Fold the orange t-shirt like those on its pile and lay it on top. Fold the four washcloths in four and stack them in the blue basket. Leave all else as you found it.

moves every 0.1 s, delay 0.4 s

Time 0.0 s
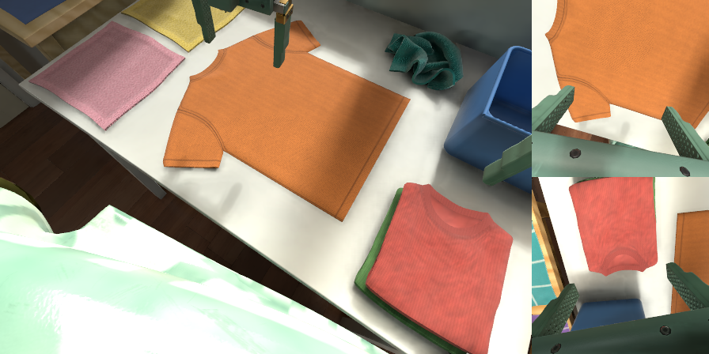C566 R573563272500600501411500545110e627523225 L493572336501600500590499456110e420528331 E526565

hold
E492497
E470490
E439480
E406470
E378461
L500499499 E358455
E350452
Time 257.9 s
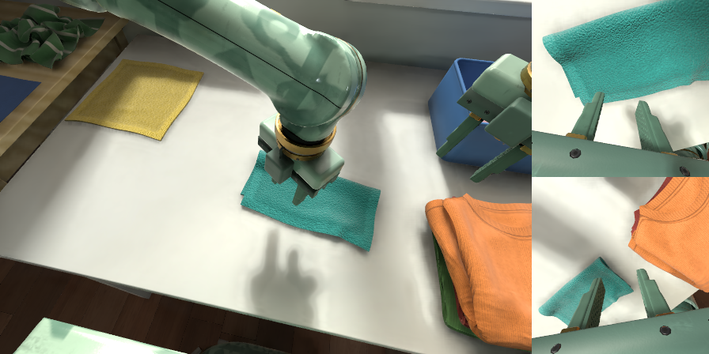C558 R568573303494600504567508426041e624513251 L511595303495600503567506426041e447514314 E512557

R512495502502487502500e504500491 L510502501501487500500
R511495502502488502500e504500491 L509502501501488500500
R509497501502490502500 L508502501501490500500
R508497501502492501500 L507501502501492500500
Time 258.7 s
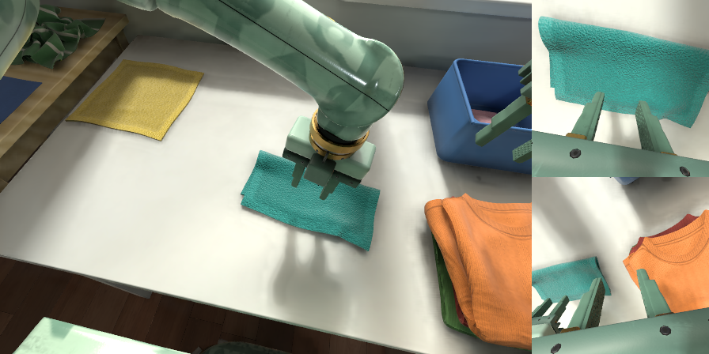C558 R580569305485599506590517459041e629515242 L520598305492600503591508459041e459512311 E512557

R500500499
hold
B500496500
B500486500
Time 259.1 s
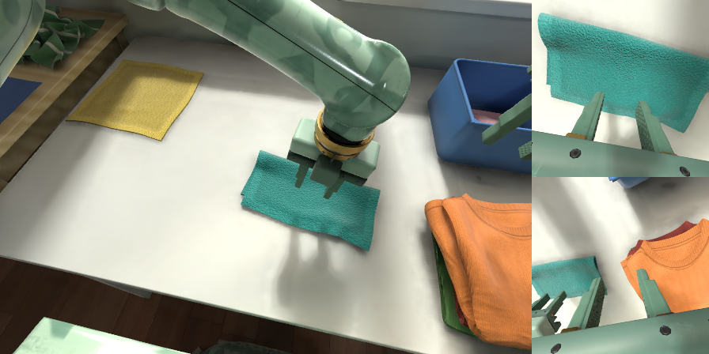C558 R581568306484598507592517464041e629515242 L521598305492600503593509463041e460512311 E512557

B501472500
B501461500
B501455501
B501456501
B501463501
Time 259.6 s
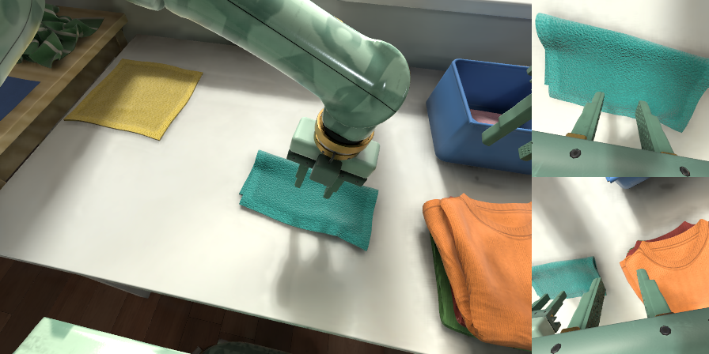C558 R581568306484599507592517463041e630515241 L522598305493600503593508463041e461512311 E512557

B500474500
B500488500
hold
hold
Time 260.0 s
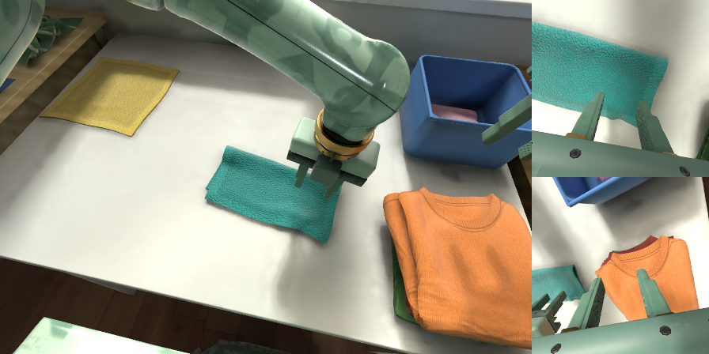C558 R581569306484598507591517463041e631515241 L521598305492600503593509463041e462512311 E512557

hold
hold
hold
hold
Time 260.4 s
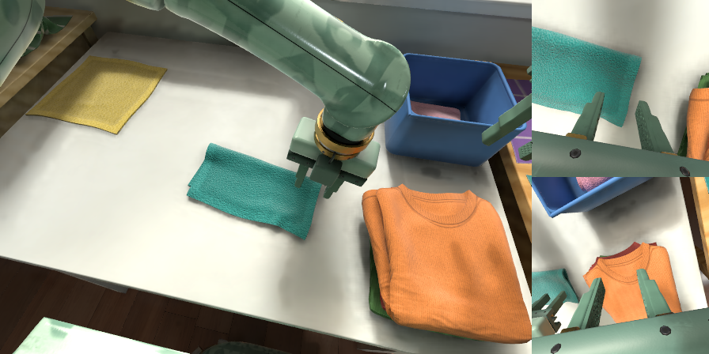C558 R581568306484598507591518464041e629515242 L521598305492600503593509463041e460512311 E512557

L501505499
L502511498
L502516497500499500500
L502518497
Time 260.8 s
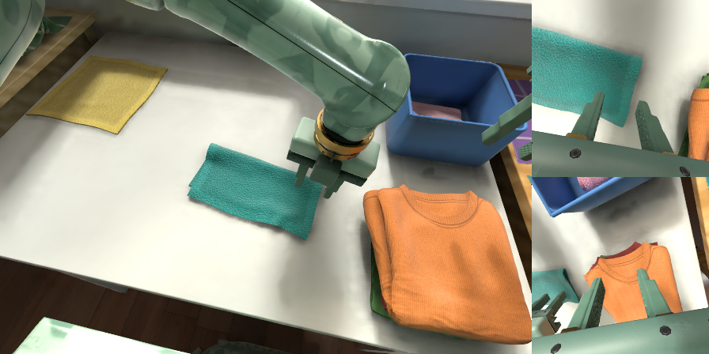C558 R581569306484598507591517464041e629515242 L521598305492600503593509463041e460512311 E512557

L502519498500499500500
L501519499
L500516500
L499513499
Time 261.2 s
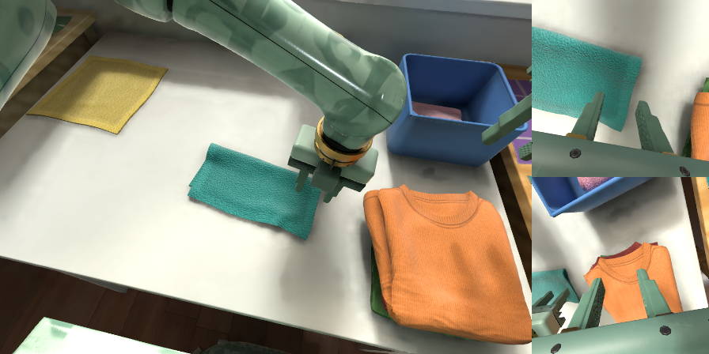C558 R581569306484598507591517463041e629515242 L522602305492600503593509464041e462515311 E512557

L499507500
hold
L500500499
hold
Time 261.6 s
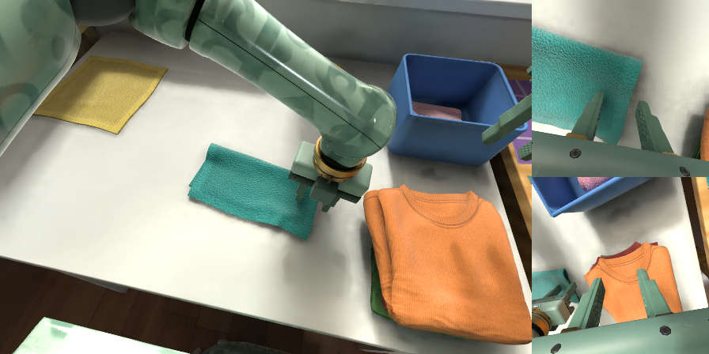C558 R581568306484598507591517463041e629515242 L523610304492600503593509465041e464520312 E512557

hold
L500501500
L500501500500499500493
L498501500
L497500500500500500493
L497500501
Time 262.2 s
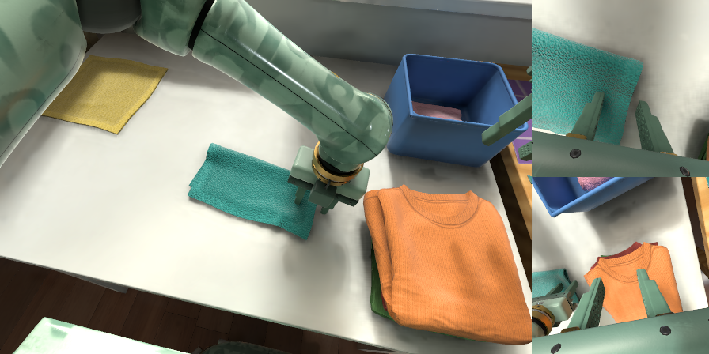C558 R581569306484598507591517463041e629515242 L523612304492600503593509465041e464521312 E512557

L497501501500500499492
L496501501
L496501501500500500492
L496501501
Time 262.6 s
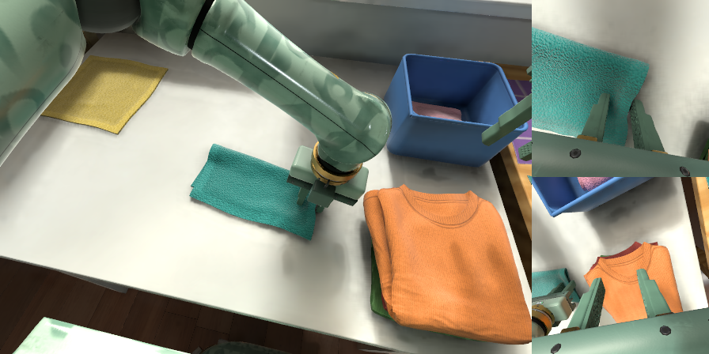C558 R581569306484598507591517463041e629515242 L522612304491600503593509465027e464521312 E512557

L496501501500500500493
L496501501500500500493
L496501501500500500495
L496501501500500500495
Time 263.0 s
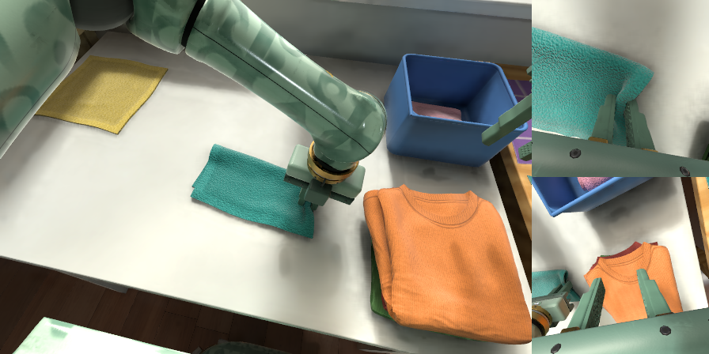C558 R581568306484598507591517463041e629515242 L521612305492600503593509465014e463521313 E512557

L496501501500500500495
hold
L498501500
hold
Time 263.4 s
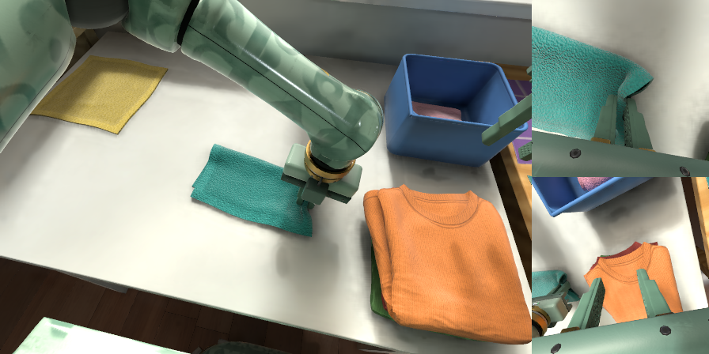C558 R581569306484598507591517463041e629515242 L520612305492600503593509465011e462521313 E512557

hold
L496491501498500497500
L493481502497500493500
L490475503497500491500
L488474504496500490500
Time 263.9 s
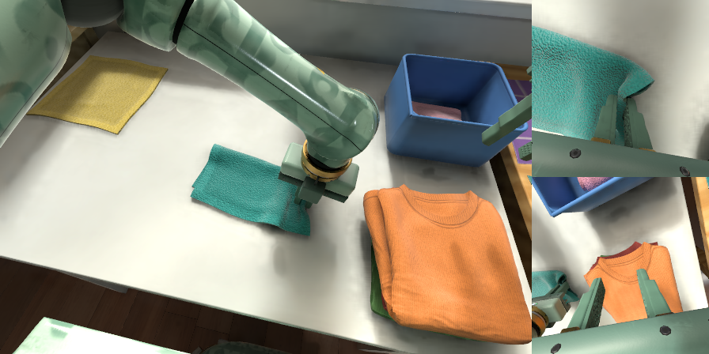C558 R581568306484598507591517463041e629515242 L519612306492600503593509465011e461521313 E512557

L484474505495500488500
L480476507495500487500
L476479508495500487500
L474482509494500486500
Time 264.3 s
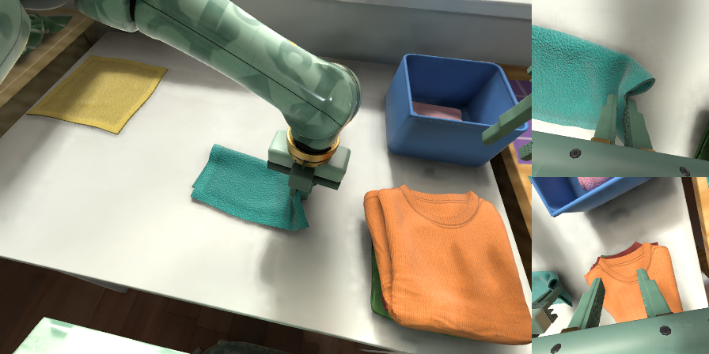C558 R581568306484598507591517464041e629515242 L516604307502600500594498465011e452518314 E512557

L472486510494500485500
L472490510494500485500
L472495509494500485500
L473499509493500484500
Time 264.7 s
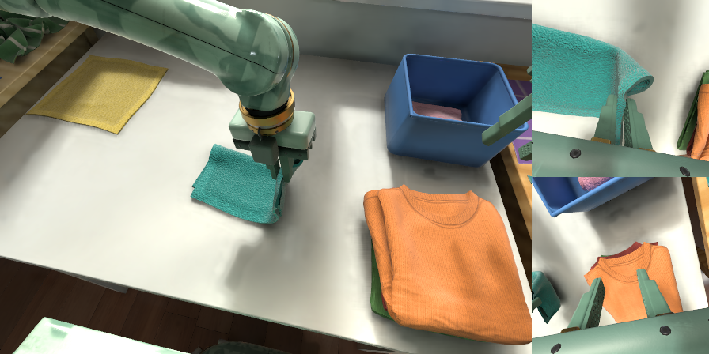C558 R581568306484598507591517464041e629515242 L507594310521597493591477466011e429517314 E512557

L473505509494500484500
L475509509494500485500
L477511508495500486500
L479513508495500486500
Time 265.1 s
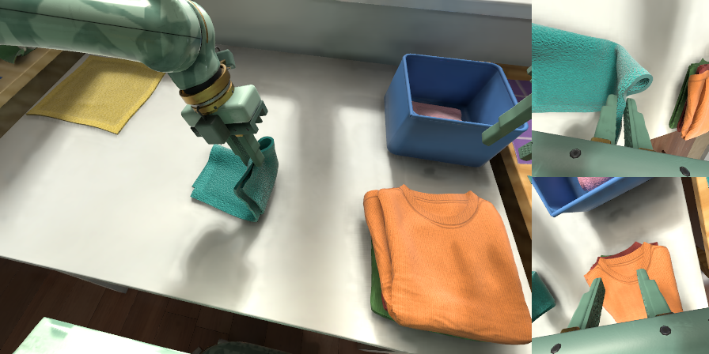C558 R581568306484598507591517463041e629515242 L495590315543589484583454469011e405526308 E512557

L481517506495500487500
L484521505496500489500
L487522505497500491500
L490520504498500492500
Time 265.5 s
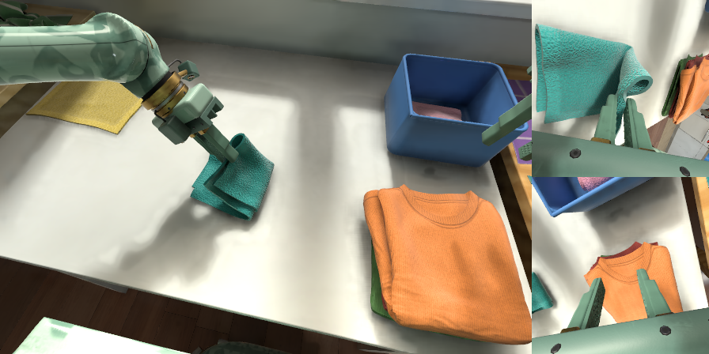C558 R581568306484598507591517463041e629515242 L484595319563574477569433474011e387540297 E512557

L493513502499500495500
hold
L500499499500500500500
hold
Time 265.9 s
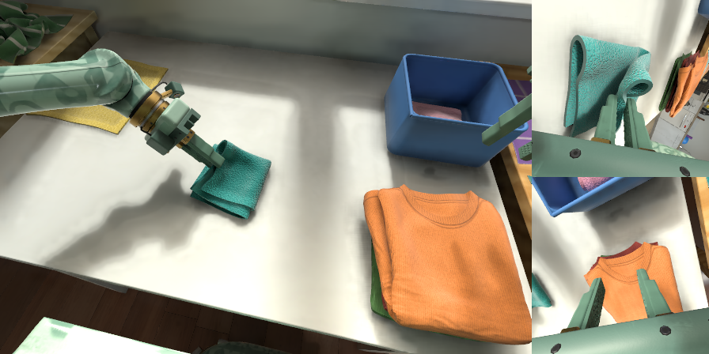C558 R581568306484598507591517463041e629515242 L478603321572564473560423478011e384546293 E512557

hold
R499500499500499500500
R499500499500498500500 L500499500500500500514
R499499500500498500500 L499499500
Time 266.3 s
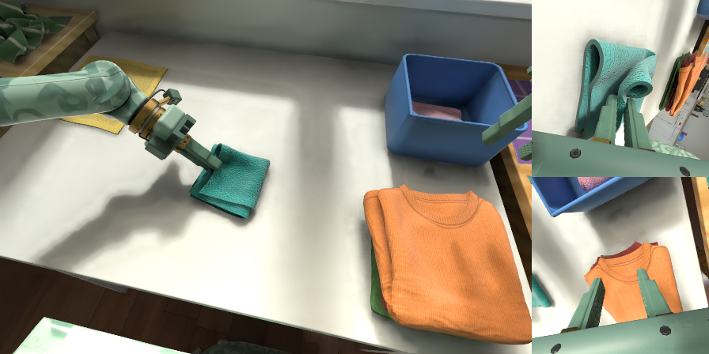C558 R581568306484598507591517463041e629515242 L477605322574561473557421478011e384548292 E512557

R498499500500498500500 L499499500
R497499500500497500500 L498499500
R496500500500497500500 L498499500
R495500500500498500500 L498499501500500502500
R493500500500498500500 L497500501501500504500
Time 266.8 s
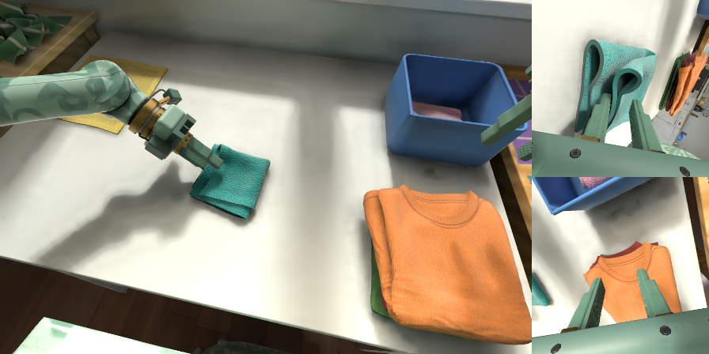C558 R581569306484598506592517465041e629515242 L477605322574561473557421478025e384548292 E512557

R491500500 L496501501504500509500
R489500501 L495502501505500514500
R486500501 L495502501506500517500e506482509
R483500501 L493503502507500518500
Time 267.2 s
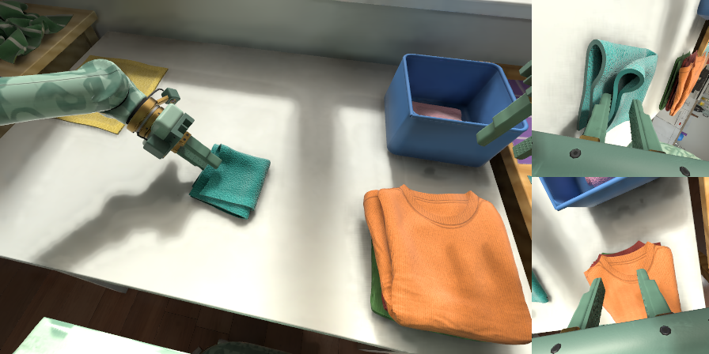C558 R579569306484599506593517469041e628515243 L476605322573562473558422479025e383548292 E512557

R480501502 L492503503507500518500
R478501502 L492502503507501518500
R475502503 L492502502507501519500
R472504503 L492502502506500518500
